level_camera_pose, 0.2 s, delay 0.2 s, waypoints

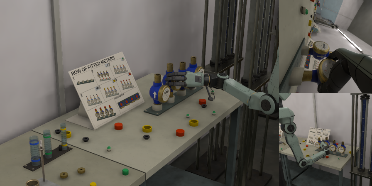R 180 824 2235, -86 24 46, -51 -44 -74, 73, tips 16 11 148, 30 100 150, 6 106 150, -16 101 146. Base. Camera 941, 0 37 93, 100 0 0
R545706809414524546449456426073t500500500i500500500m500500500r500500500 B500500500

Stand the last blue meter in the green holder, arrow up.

R545711809416530545446457428059t495532495i497482499m500488498r500495500 B500500499
